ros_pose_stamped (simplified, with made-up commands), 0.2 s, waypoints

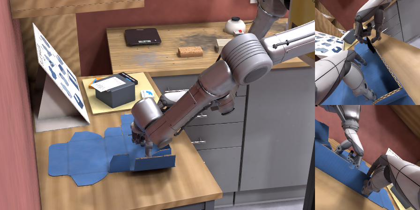R 591 -64 54, 49 -5 -87, 87 -9 49, 3, tips 18 39 121, 19 69 122, 7 47 77, -11 44 69. L 665 26 16, 0 -1 -100, 5 100 -1, 64, tips 10 4 134, 16 -105 136, 7 -48 73, -11 -45 65. Base. Camera 985 1333 911, -23 -85 -47, -96 27 -1
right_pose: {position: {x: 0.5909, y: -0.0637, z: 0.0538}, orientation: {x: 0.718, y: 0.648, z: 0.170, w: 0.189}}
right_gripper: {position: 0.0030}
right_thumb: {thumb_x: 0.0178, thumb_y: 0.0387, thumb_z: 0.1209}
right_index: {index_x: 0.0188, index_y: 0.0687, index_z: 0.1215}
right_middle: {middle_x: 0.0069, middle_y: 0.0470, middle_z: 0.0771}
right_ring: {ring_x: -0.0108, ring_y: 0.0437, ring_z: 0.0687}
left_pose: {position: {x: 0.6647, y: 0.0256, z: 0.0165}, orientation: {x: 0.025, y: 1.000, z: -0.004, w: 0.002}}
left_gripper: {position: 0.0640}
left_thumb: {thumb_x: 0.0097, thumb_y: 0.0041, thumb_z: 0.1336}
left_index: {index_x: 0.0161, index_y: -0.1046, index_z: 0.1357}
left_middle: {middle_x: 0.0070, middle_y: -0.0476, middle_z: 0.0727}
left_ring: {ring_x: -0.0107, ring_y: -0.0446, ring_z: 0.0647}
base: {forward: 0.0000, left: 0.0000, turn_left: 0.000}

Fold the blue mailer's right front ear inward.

right_pose: {position: {x: 0.5994, y: -0.0654, z: 0.0583}, orientation: {x: 0.703, y: 0.635, z: 0.213, w: 0.238}}
right_gripper: {position: 0.0012}
right_thumb: {thumb_x: 0.0182, thumb_y: 0.0398, thumb_z: 0.1207}
right_index: {index_x: 0.0188, index_y: 0.0697, index_z: 0.1215}
right_middle: {middle_x: 0.0069, middle_y: 0.0470, middle_z: 0.0770}
left_pose: {position: {x: 0.6639, y: 0.0272, z: -0.0024}, orientation: {x: 0.027, y: 1.000, z: 0.007, w: 0.000}}
left_gripper: {position: 0.0489}
left_thumb: {thumb_x: 0.0097, thumb_y: 0.0003, thumb_z: 0.1344}
left_index: {index_x: 0.0161, index_y: -0.1026, index_z: 0.1357}
left_middle: {middle_x: 0.0070, middle_y: -0.0474, middle_z: 0.0756}
left_ring: {ring_x: -0.0107, ring_y: -0.0442, ring_z: 0.0672}
base: {forward: 0.0000, left: -0.0001, turn_left: 0.000}
